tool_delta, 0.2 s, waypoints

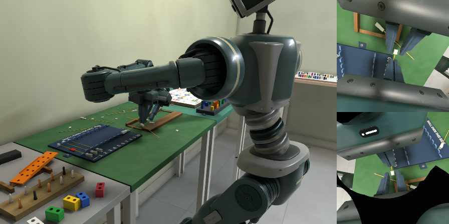R -67 373 1102, -35 70 -63, -87 1 49, 19. L -88 375 1064, 0 100 -1, 87 0 -50, 1. Base. Camera 446, 1 30 95, 100 -4 0

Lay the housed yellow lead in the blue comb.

R492500491500500500500 L498498500500500498499 B500500500
